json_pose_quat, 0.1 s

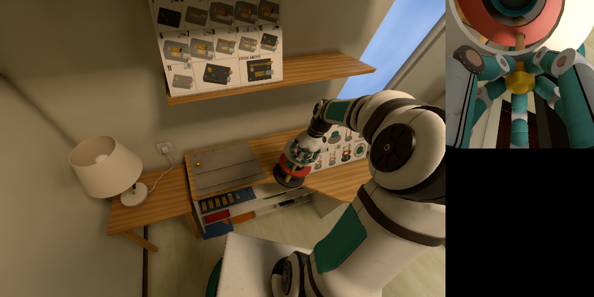R 530 -53 241, 0 0 -100, -99 -14 0, 27, tips 0 -20 146, 20 -7 147, 13 18 146, -13 18 147, -20 -6 147. Camera 18 202 817, 64 13 -75, 20 -98 0
{"arm": {"position": [0.530, -0.053, 0.241], "rotation": [0.001, -0.754, 0.657, 0.001], "gripper": 0.027, "thumb": [0.000, -0.020, 0.146], "index": [0.020, -0.007, 0.147], "middle": [0.013, 0.018, 0.146], "ring": [-0.013, 0.018, 0.147], "little": [-0.020, -0.006, 0.147]}}

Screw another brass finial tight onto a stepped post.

{"arm": {"position": [0.529, -0.053, 0.241], "rotation": [0.000, -0.782, 0.623, 0.001], "gripper": 0.026, "thumb": [0.000, -0.020, 0.145], "index": [0.019, -0.006, 0.146], "middle": [0.013, 0.018, 0.145], "ring": [-0.013, 0.018, 0.146], "little": [-0.020, -0.006, 0.146]}}
